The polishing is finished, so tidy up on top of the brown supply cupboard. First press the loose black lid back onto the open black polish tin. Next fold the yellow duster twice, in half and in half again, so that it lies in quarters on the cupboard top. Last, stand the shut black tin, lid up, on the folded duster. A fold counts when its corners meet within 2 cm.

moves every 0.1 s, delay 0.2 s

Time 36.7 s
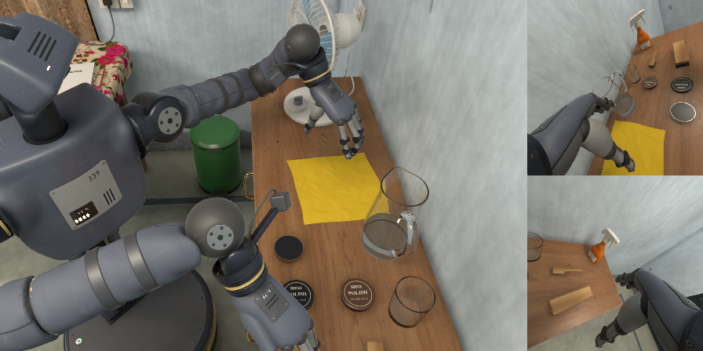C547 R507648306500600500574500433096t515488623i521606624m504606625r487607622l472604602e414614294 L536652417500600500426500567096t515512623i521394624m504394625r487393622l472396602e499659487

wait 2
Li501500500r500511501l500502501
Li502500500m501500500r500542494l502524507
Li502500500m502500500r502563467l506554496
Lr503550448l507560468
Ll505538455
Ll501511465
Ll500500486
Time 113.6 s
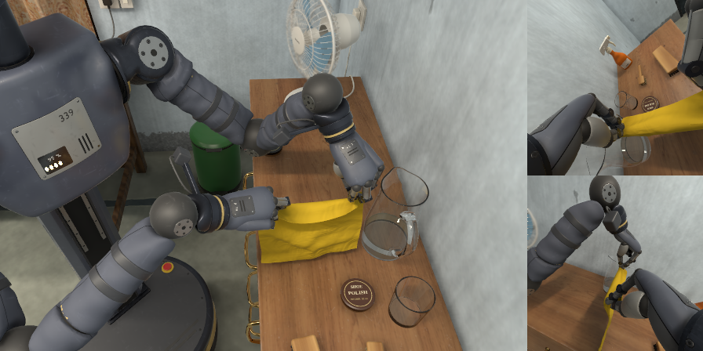C547 R501655373523584549595469508000t511547624i524547625m507567624r490542560l479540554e409657301 L546654379524597511456500590000t515462625i523455624m507451626r490457556l478458551e496667437

hold
hold
hold
hold
hold
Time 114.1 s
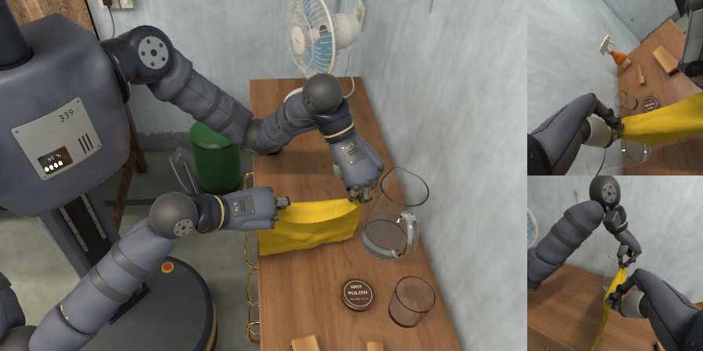C547 R501655373523584549595469508000t511547624i524547625m507567624r490542560l479540554e409657301 L546654379524597511456500590000t515462625i523455624m507451626r490457556l478458551e496667437

hold
hold
hold
hold
hold
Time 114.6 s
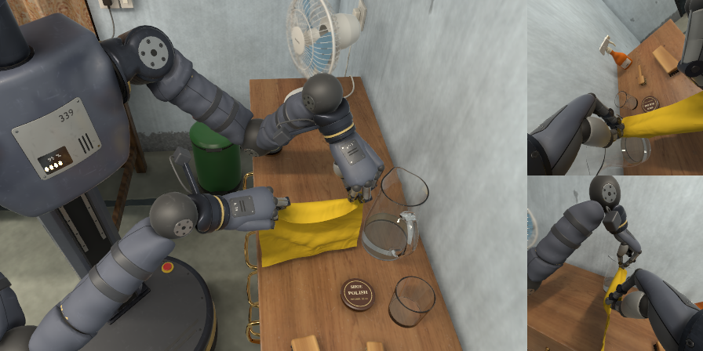C547 R501655373523584549595469508000t511547624i524547625m507567624r490542560l479540554e409657301 L546654379524597511456500590000t515462625i523455624m507451626r490457556l478458551e496667437

hold
hold
hold
hold
hold
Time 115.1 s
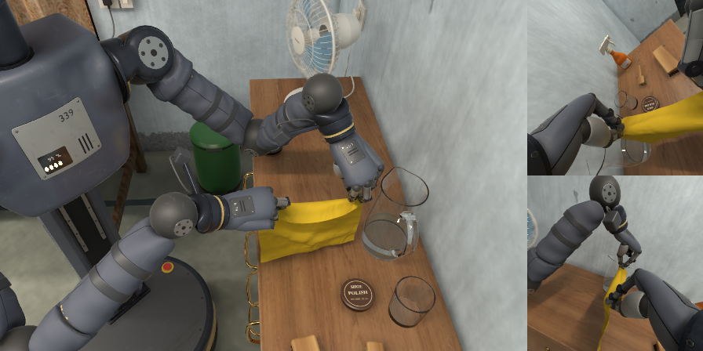C547 R501655373523584549595469508000t511547624i524547625m507567624r490542560l479540554e409657301 L546654379524597511456500590000t515462625i523455624m507451626r490457556l478458551e496667437

hold
hold
hold
hold
hold
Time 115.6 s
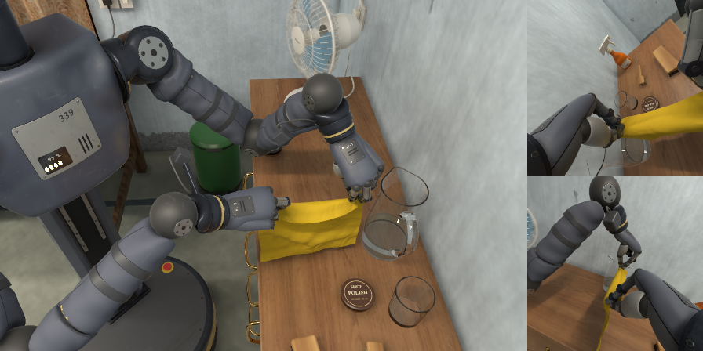C547 R501655373523584549595469508000t511547624i524547625m507567624r490542560l479540554e409657301 L546654379524597511456500590000t515462625i523455624m507451626r490457556l478458551e496667437

hold
hold
hold
hold
hold
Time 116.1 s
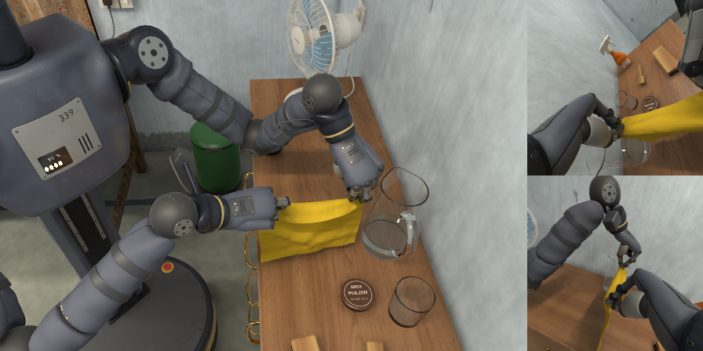C547 R501655373523584549595469508000t511547624i524547625m507567624r490542560l479540554e409657301 L546654379524597511456500590000t515462625i523455624m507451626r490457556l478458551e496667437

hold
R499500495 L499501493501501500500
R498500491 L497501486501502500500
R497500490501499500500 L497501483500503500500
R497500490e495493488 L497501482
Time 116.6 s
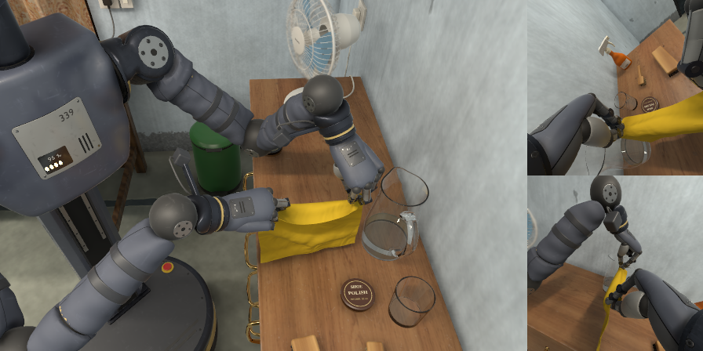C547 R500655371523584549595469508000t511547624i524547625m507567624r490542560l479540554e408657300 L546655375524596512458499591000t515462625i523455624m507451626r490457556l478458551e497667435

R498500490e495489486 L496501482500502500500
R498500490e495490488 L497501483500503500500
R497500490 L497501483500503500500
R497501491500499500500 L496502484499503500500
R497504494 L497505489499502500500
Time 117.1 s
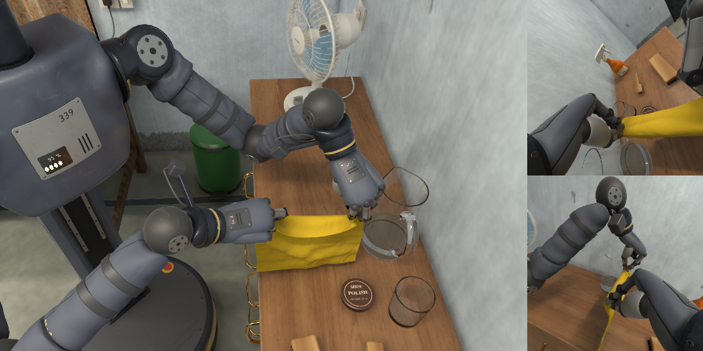C547 R499656365523584550595469509000t511547624i524547625m507567624r490542560l479540554e405653294 L544655366524596510462499593000t515462625i523455624m507451626r490457556l478458551e497666429

R497508499 L497509496500502500500
R497513507 L497513506
R498515513 L498515514
R498516517 L499517518
R498516518 L499518519
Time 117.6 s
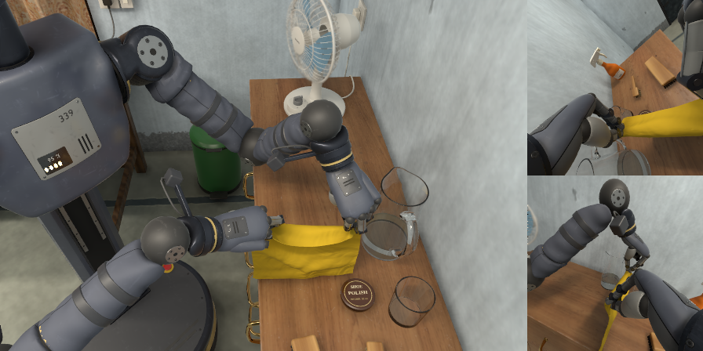C547 R497662368523584550595469509000t511547624i524547625m507567624r490542560l479540554e403656295 L543662367524597509465500594000t515462625i523455624m507451626r490457556l478458551e494669431

R498519519 L498520520
R499522520 L498522523
R499524523 L498524525
R499524524 L499524526
R498524524 L499524526
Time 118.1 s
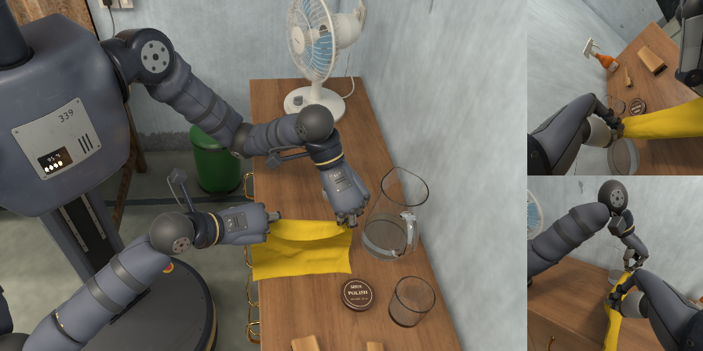C547 R497673379523584550595469509000t511547624i524547625m507567624r490542560l479540554e403663302 L542674380524597509465500594000t515462625i523455624m507451626r490457556l478458551e486675444

R498524523 L499524526
R498523525 L498523527
R499522526e499516524 L498521528
R499522527e499515525 L499521529
R499521526e499513524 L499521529
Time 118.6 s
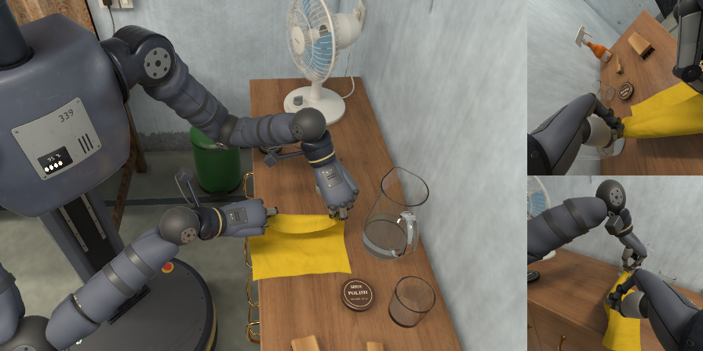C547 R496685391522584550595469509000t511547624i524547625m507567624r490542560l479540554e403671314 L541685393524597509465500594000t515462625i523455624m507451626r490457556l478458551e474679457

R498517522e499510520 L499518524
R498513516e499507515 L498513518
R499507508e500503509 L499507509
Re500501503
R500500500 L500500500
